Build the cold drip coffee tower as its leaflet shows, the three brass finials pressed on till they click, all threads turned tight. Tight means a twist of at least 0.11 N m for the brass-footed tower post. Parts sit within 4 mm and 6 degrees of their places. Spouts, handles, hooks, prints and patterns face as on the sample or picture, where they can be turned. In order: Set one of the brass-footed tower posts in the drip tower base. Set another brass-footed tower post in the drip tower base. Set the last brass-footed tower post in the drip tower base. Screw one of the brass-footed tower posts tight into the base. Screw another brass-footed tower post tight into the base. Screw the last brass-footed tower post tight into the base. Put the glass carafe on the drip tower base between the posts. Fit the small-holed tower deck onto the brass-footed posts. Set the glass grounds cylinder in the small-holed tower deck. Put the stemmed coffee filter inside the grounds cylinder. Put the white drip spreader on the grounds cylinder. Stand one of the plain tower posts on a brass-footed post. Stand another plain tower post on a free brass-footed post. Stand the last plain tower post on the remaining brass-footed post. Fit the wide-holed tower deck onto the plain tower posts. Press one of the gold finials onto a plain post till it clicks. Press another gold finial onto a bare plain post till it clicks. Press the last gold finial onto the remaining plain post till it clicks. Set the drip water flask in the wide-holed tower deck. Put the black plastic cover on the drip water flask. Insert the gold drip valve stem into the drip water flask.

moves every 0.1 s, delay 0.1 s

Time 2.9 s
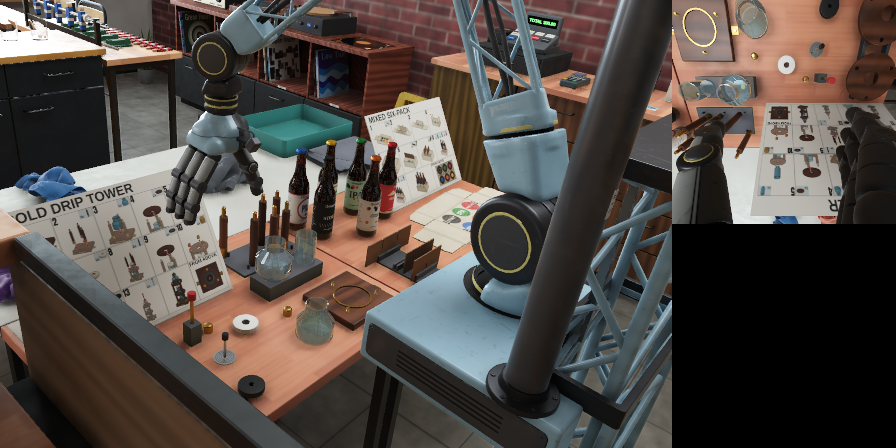C527 R454622508501600500431500427152t500408676i530590678m500590678r470590678e542481484

hold
B495500500
B483500500
B467500500
B453500500
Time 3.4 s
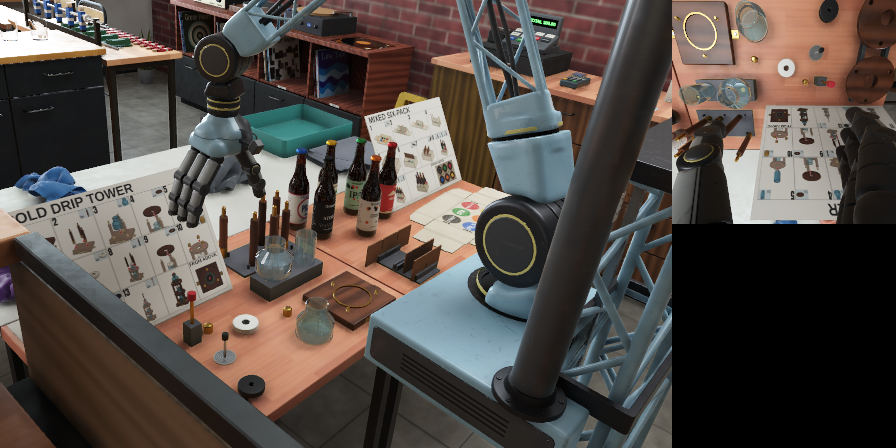C527 R459622504501600500431500427152t500408676i530590678m500590678r470590678e546481480

B445500500
B445500500
B450500500
B462500500
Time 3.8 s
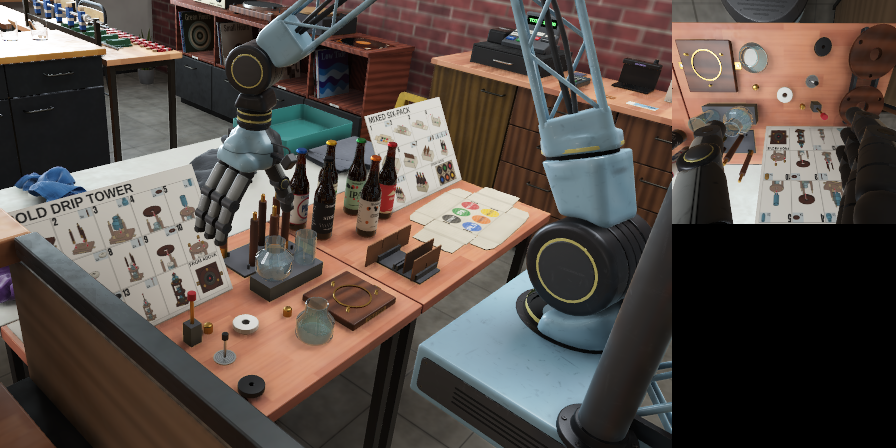C527 R476622487501600500431500427152t500408676i530590678m500590678r470590678e562481465

B477500500
hold
hold
hold
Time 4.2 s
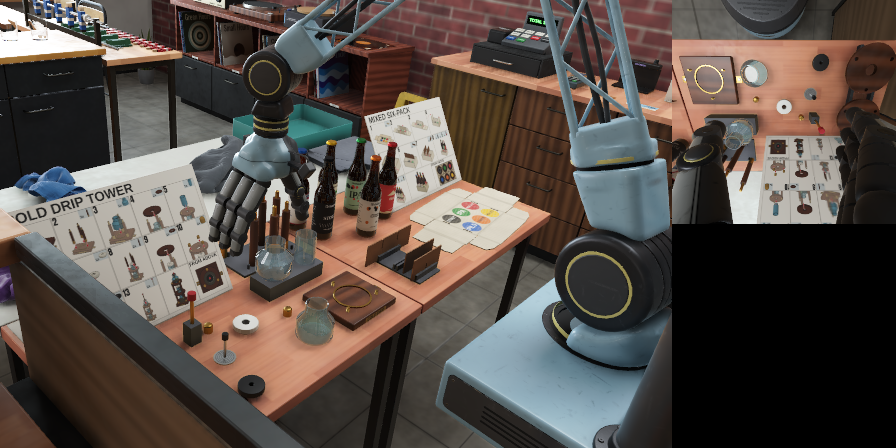C527 R479622485501600500431500427152t500408676i530590678m500590678r470590678e567481461

hold
hold
hold
hold
Ri500506497r500506497
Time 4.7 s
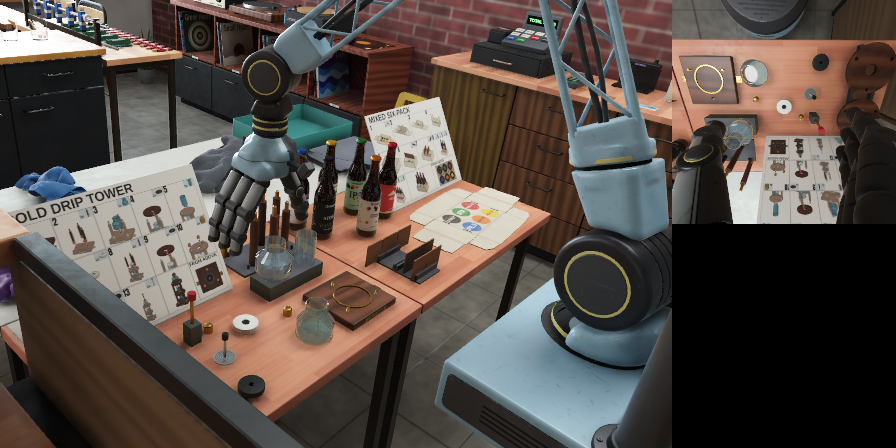C527 R479622485501600500431500427152t500408676i530590678m500590678r470590678e567481461

Ri500517492r500517492
Ri500522488r500522488
Ri500522487r500522487
Ri500517488r500517488
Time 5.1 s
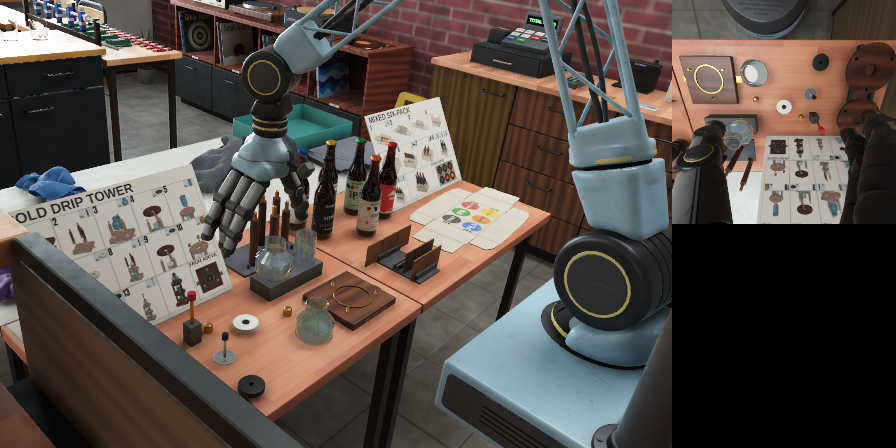C527 R479622485501600500431500427152t500407676i530615665m500590678r470615665e567481461

Ri500513490r500513490
hold
hold
R500499509t500502500m500499500
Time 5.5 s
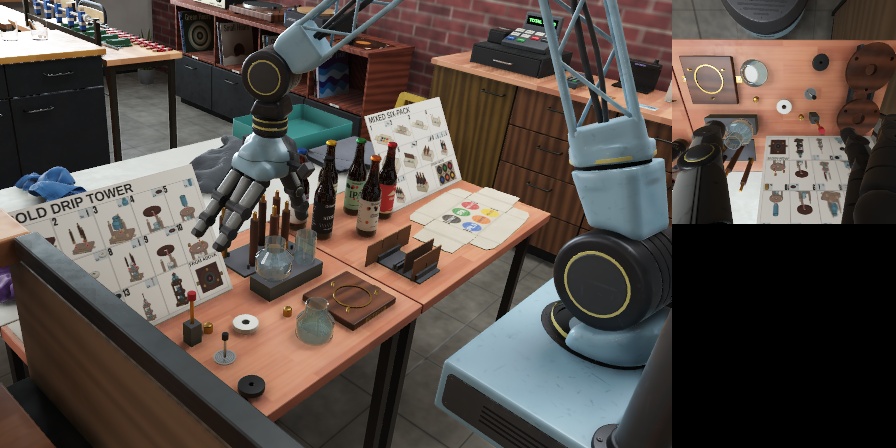C527 R479622485501600500431500427152t500407676i530624657m500590678r470624657e567481461

R501499519t500505500m500495500
R501499532t500508500m500492500
R501499540500499500500t500510500m500490500
R501498548t500510499m500490499
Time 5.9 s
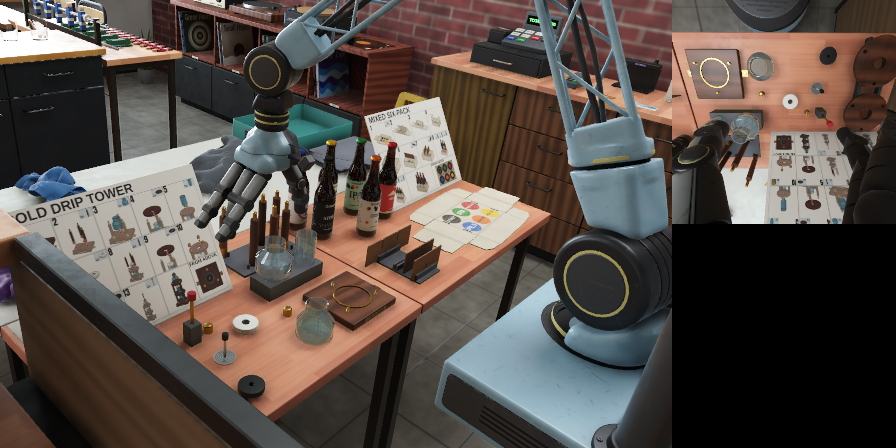C527 R479621499501600500432500427139t500417676i530624657m500580679r470624657e566483466

R502498552t500509499m500490499
R502498554t500507500m500490500
R501498554t500506500m500490500
R501499554500499500500t500506500m500489500
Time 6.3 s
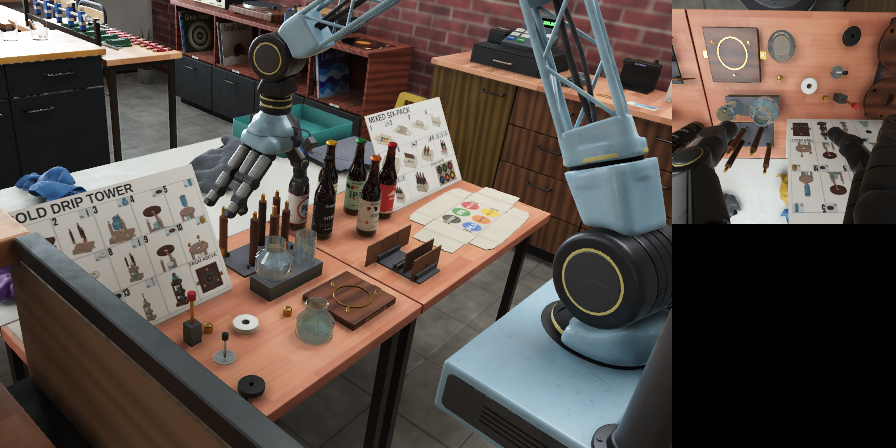C527 R478620521501600499432500427118t500426676i530624657m500567678r470624657e566489476

R501500553t500507500m500489500
R502500554t500508500m500489500
R501501553t500508499m500489500
R501503550t500509500m500488500
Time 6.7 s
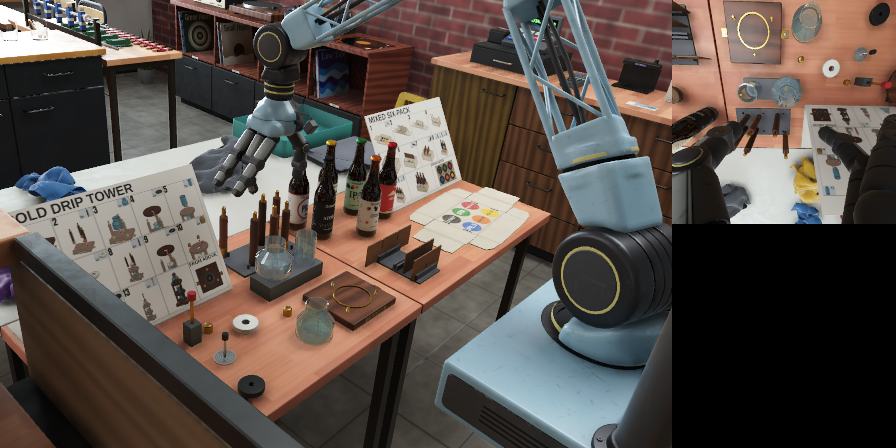C527 R478620540501600499433500426099t500433676i530624657m500555678r470624657e564497487

R501506544t500509500m500488500
R500508532501499501500t500509500m500488500
R501509521t500509500m500488500
R500506510t500509500m500488500
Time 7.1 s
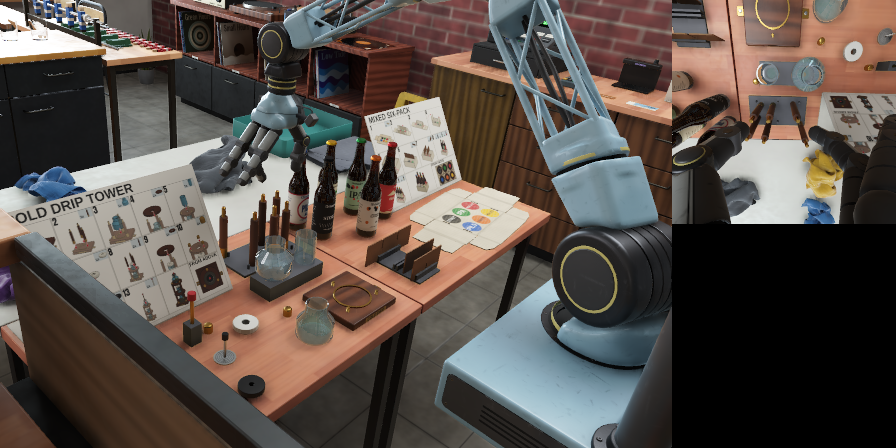C527 R478624555500600499433499425072t500444676i530624657m500539678r470624657e563504495

Rt500509500m500488500
Rt500510500m500495500
Rt500511500m500495500
R501500500t500512500m500497500
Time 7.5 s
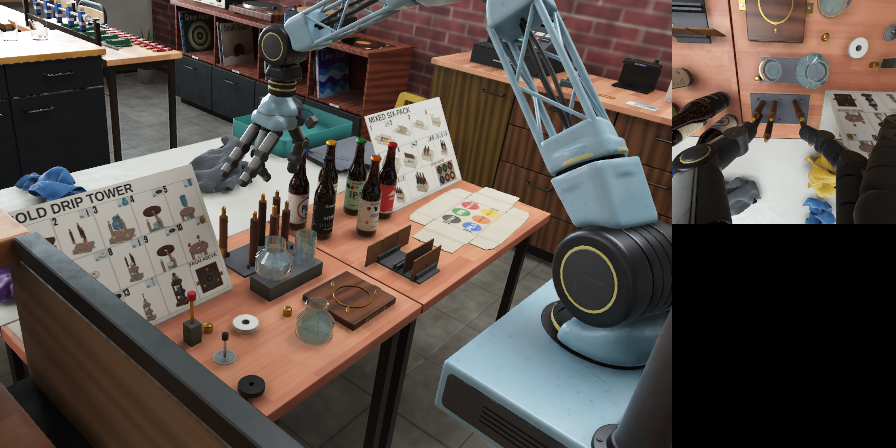C527 R478624555500600499433500425054t500454676i530624657m500531678r470624657e562504495

Rt500512500
Rt500512500
Rt500503499m500494499
Rt500511497i500497503m500481494r500497503
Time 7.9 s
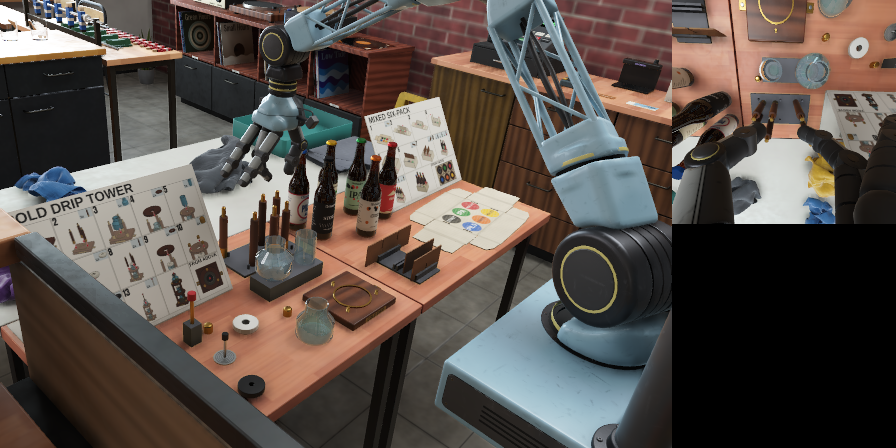C527 R478624555500600499433500425039t500466676i530624657m500527678r470624657e563504495

Rt500503500i500500499m500501500r500500499
Rt500505499i500499500m500498499r500499500
Rt500500501i500502498m500510503r500502498
R501501501500504500500m500506502
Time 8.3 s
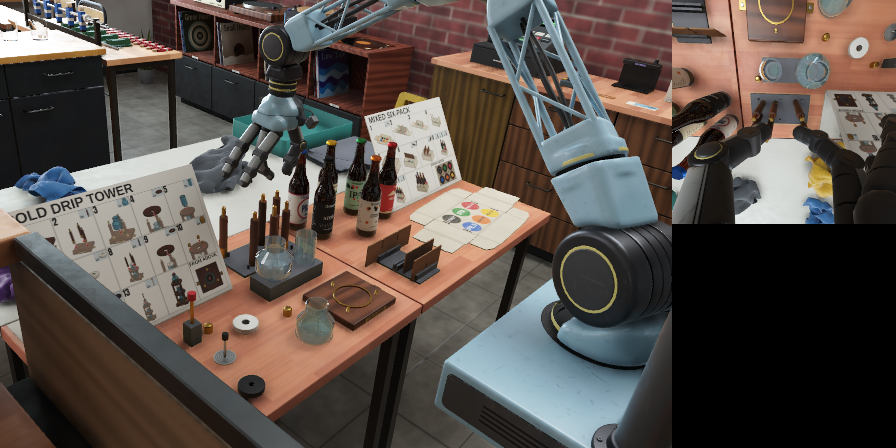C527 R478624555500600499433500426031t500470675i530624657m500524677r470624657e563504495

R501503502500511500500
R500505502500516500500
R499506503500518500500
R499508504500518500500
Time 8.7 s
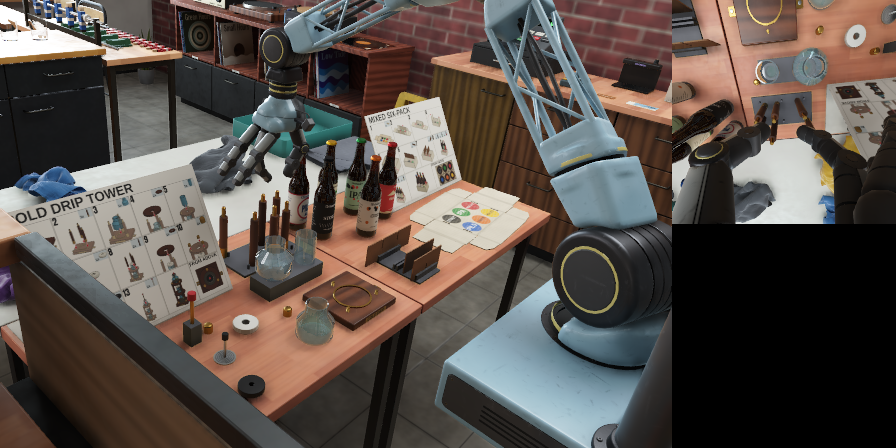C527 R478627556500600499418500443035t500470676i530625657m500528678r470625657e561504495

R500510505500518500500
R500511506500518500500
R500512507500518500500
R499514507500518500500
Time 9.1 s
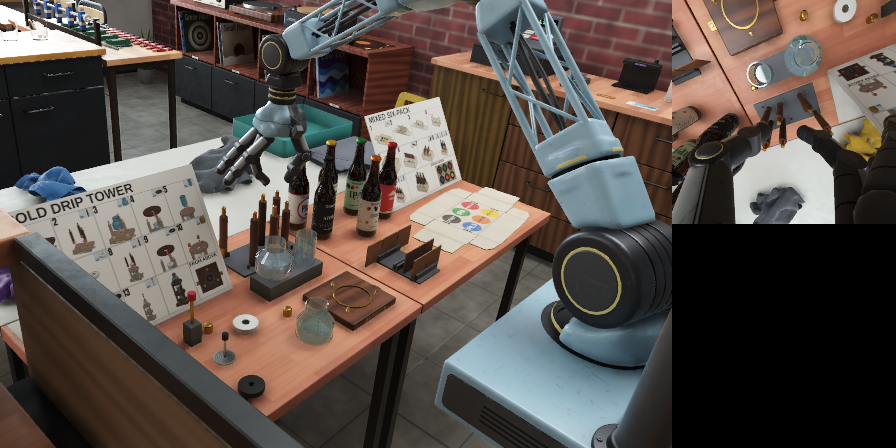C527 R478631559500600499406500466035t500470676i530625657m500528678r470625657e557507495

R499516507500518500500
R500515508500518500500
R499514508500518500500
R499513507501518500500
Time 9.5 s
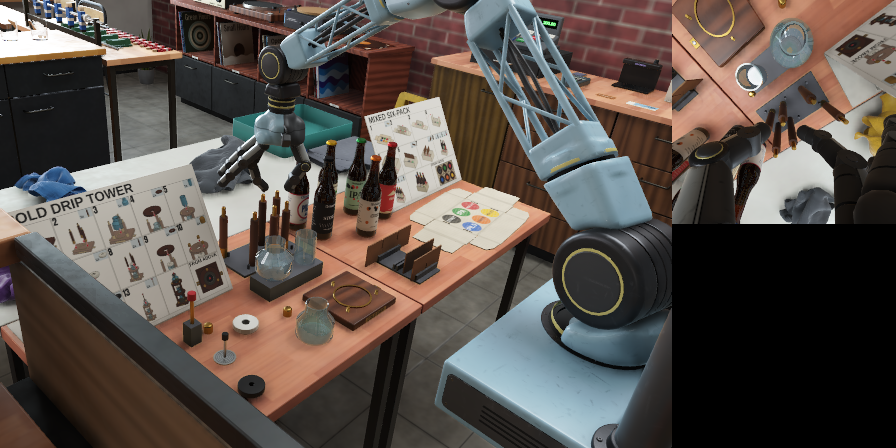C527 R477637562500600499401500489035t500470676i530625657m500528678r470625657e553510496

R500512506501518500500
R500510505500518500500
R500509505500518500500
R500508505500518500500
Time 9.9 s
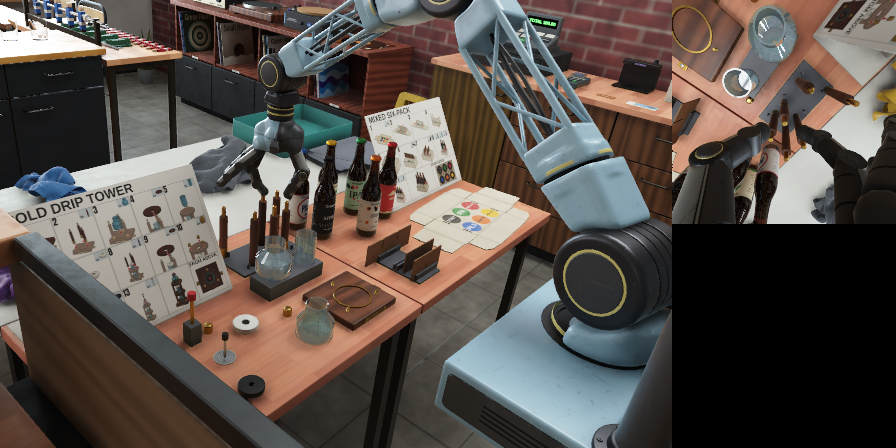C527 R477642564501600499402501518035t500470676i530625657m500528678r470625657e550513497

R500506503500518501500
R499503502500514501500
hold
R500500500
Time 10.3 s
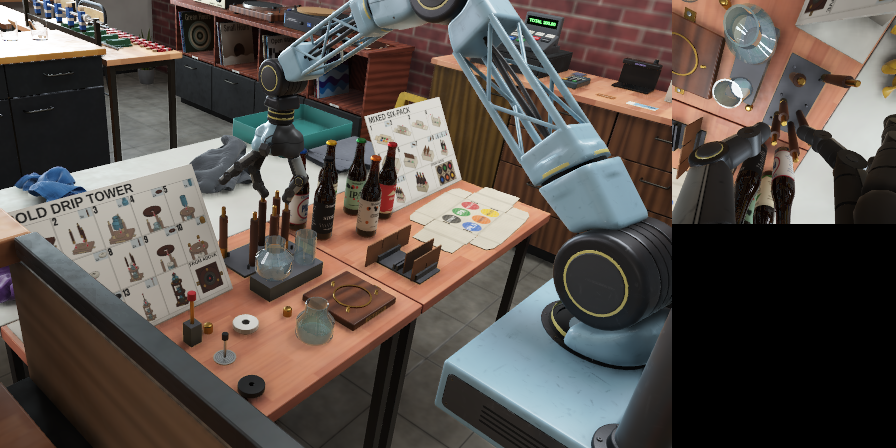C527 R477643565500600499406500534035t500470676i530625657m500528678r470625657e548514496

hold
hold
R500506500501500499500
R500513500
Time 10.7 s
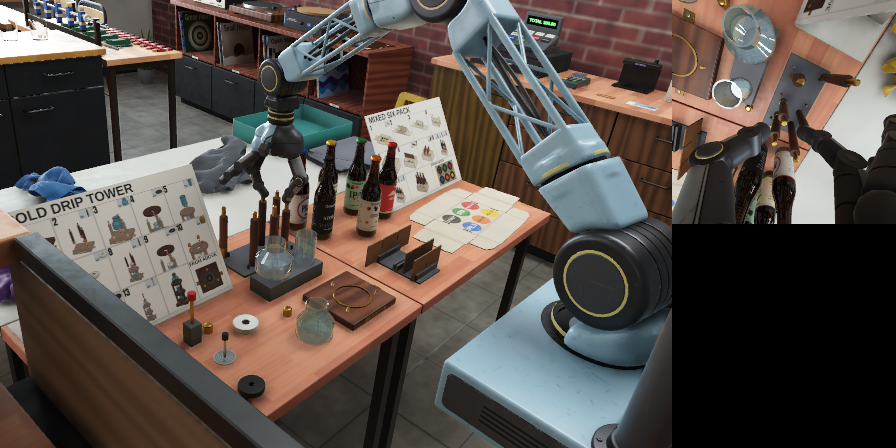C527 R477644565500600500406500533035t500470676i530625657m500528678r470625657e547514496

R500520499
R500523500
R500526500
R499525500t500501500m500498500
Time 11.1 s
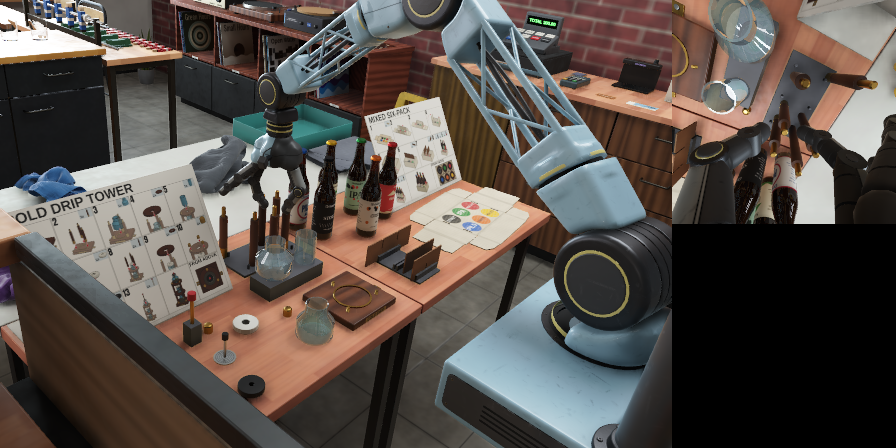C527 R477653565501600500406501533035t500470676i530625657m500528678r470625657e545518498

R500522500500500500500t500505500m500495500
R501517499m500495500
R500509500t500505500m500495500
Rt500504500m500495500
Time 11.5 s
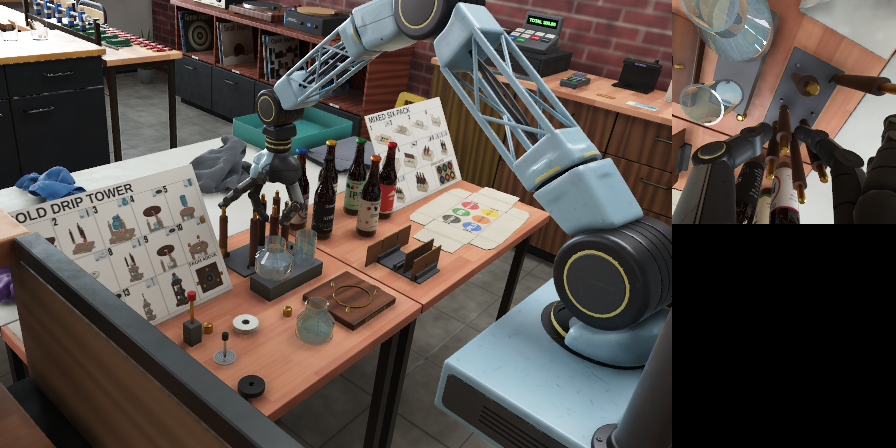C527 R477660565501600500406501534024t500475676i530625657m500522678r470625657e543522500

Rt500504500m500495500
Rt500504500m500495500
Rt500504500m500495500
Rt500501500m500498499
Rt500505498i500497503m500491496r500497503
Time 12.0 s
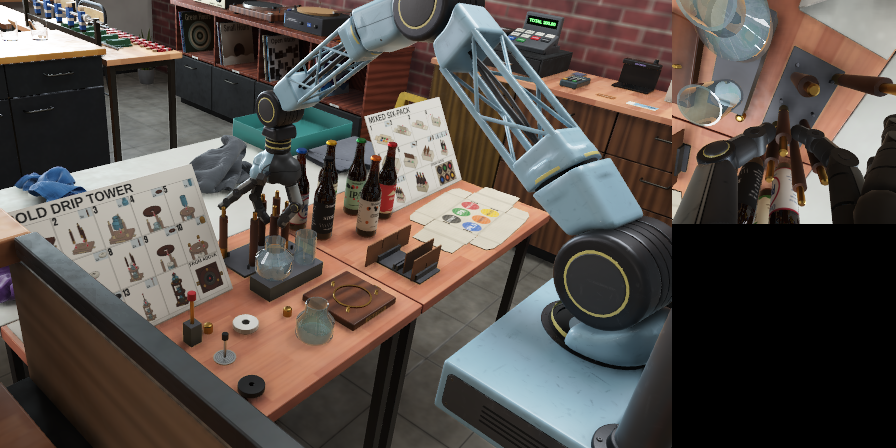C527 R477660565501600500406501533018t500478676i530625657m500519679r470625657e543522500

Rt500509496i500493506m500483493r500493506
Rt500513495i500493506m500479491r500493506
Ri500492506m500480492r500492506
R500496500i500492506r500492506
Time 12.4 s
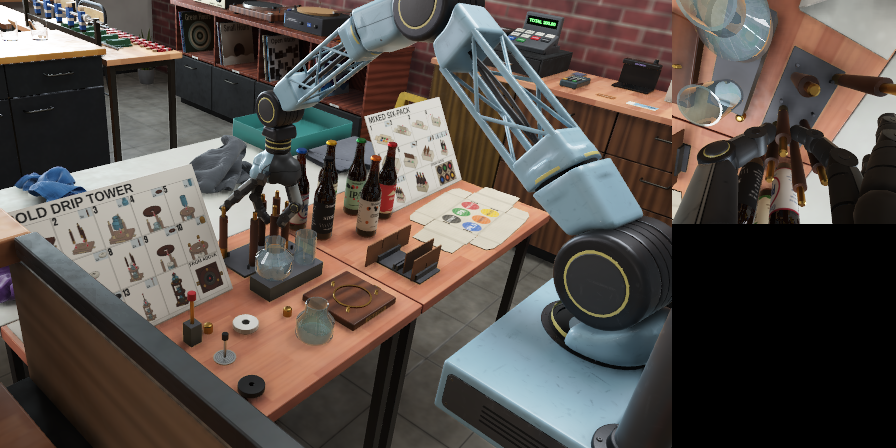C527 R477660565501600500406501533015t500479675i530617663m500517678r470617663e543522500

R500492500i500492506r500492506
R500485500i500492505r500492505
R500483500i500492505r500492505
R500487500i500492505r500492505
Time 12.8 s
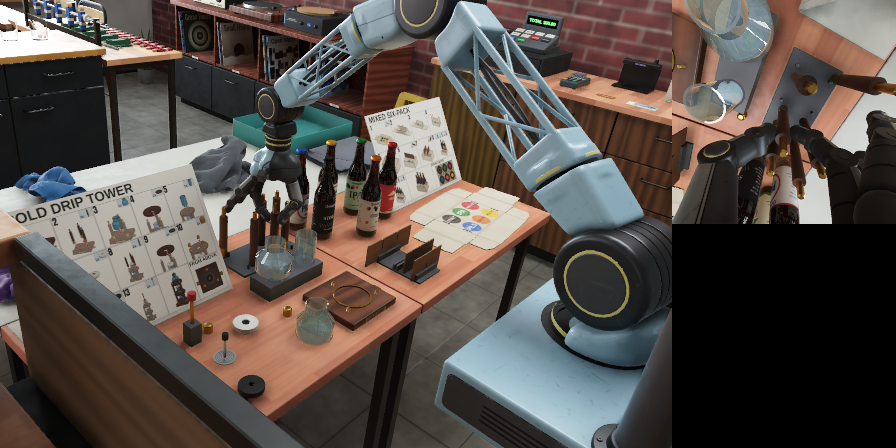C527 R477655565501600500406500533015t500479675i530607670m500517678r470607670e544520499

Ri500492505r500492505
hold
R500500500
hold
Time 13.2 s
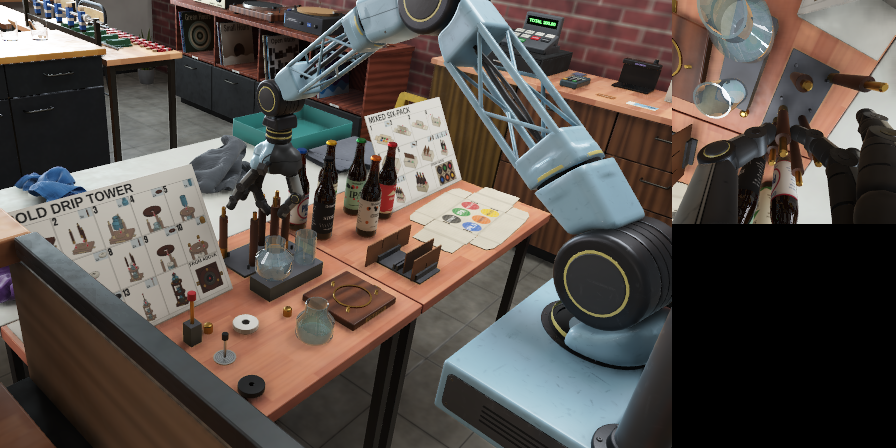C527 R477654565501600500406501533015t500479675i530600675m500517678r470600675e545519498

hold
hold
R499499500
hold
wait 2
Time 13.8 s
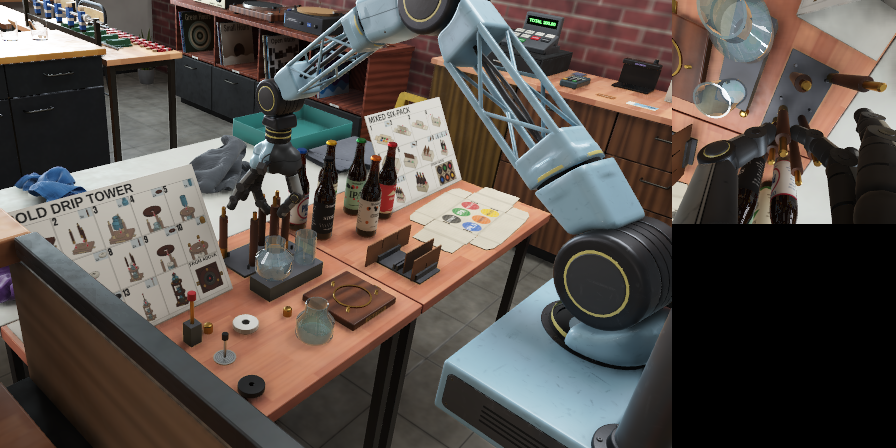C527 R477654565501600500406501533015t500479675i530599675m500517678r470599675e544519498

R501491499500496500500
R501481499500491500500
R504467497500486500500
R508460494500484500500
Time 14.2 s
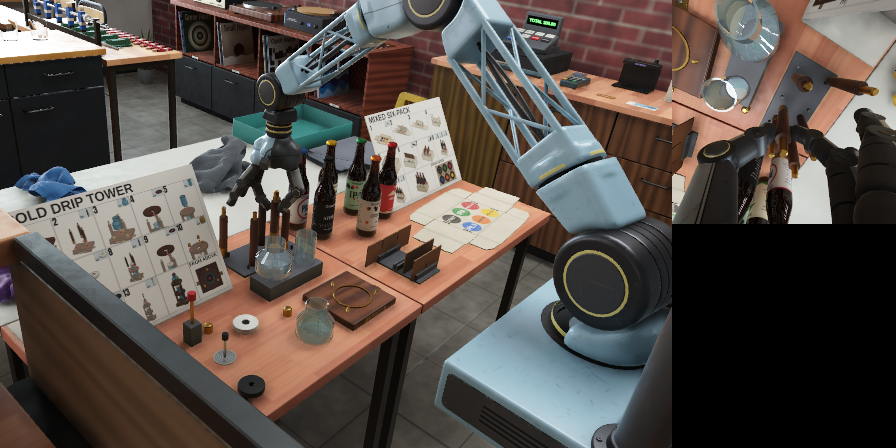C527 R477647564501600500403500523015t500479675i530599675m500517678r470599675e547515497

R515458487500484500500
R520461480500484500500
R528468474500483500500
R534476469499483499500
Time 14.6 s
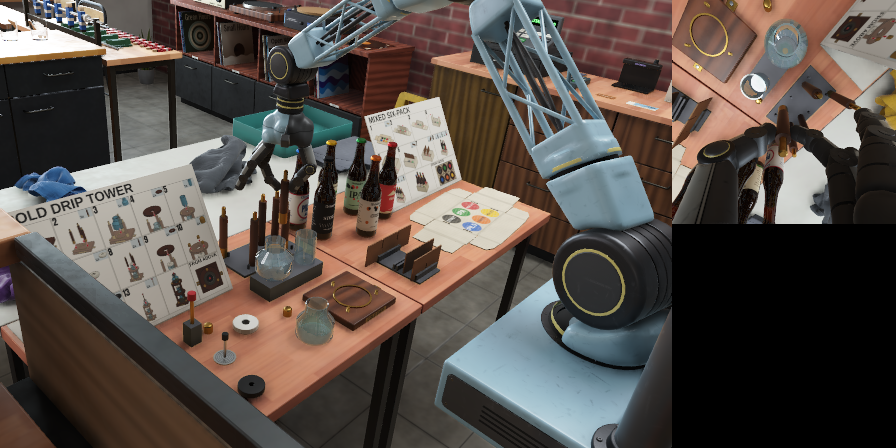C527 R485631557500600501400500499015t500479675i530599675m500517678r470599675e558502490

R538485466499483499500
R538493464499484500500
R539501463499484500500
R539508465499484499500
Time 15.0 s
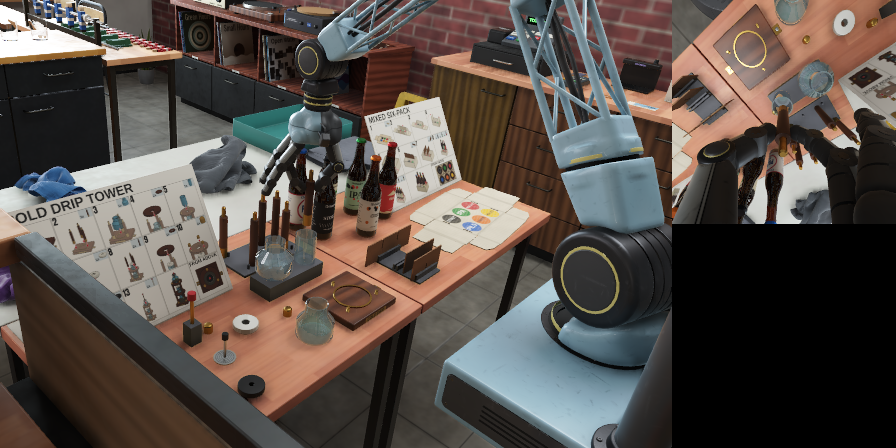C527 R501628543500600501403500475015t500479675i530599675m500517678r470599675e571490481

R534517469499483499500
R528526474499483499500
R520534481500483500500
R513538488500484500500
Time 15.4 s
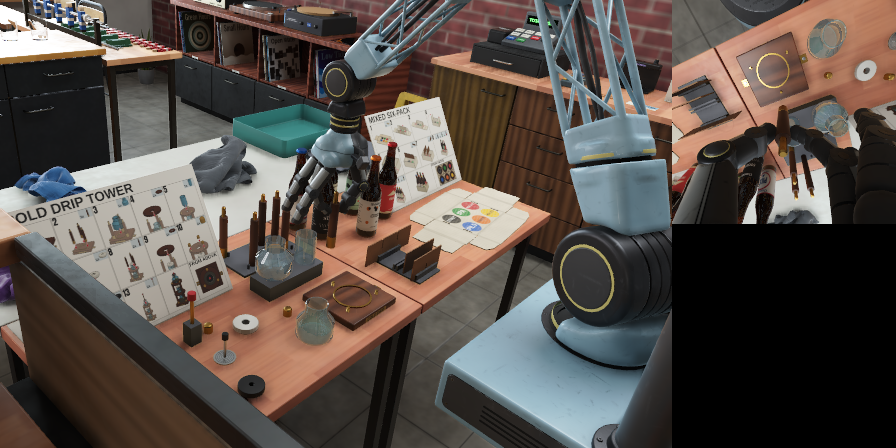C527 R514637533500600500412500452015t500479675i530599675m500517678r470599675e577487479

R507533494499484500500
R503524498499485500500
R501513499500490500500
hold
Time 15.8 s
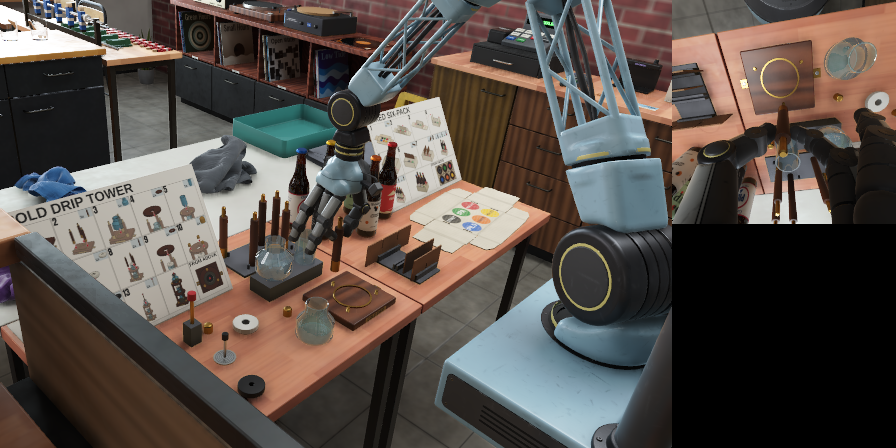C527 R516648531500600500423500436015t500479675i530599675m500517678r470599675e576491486

hold
hold
R500505500
R500510499
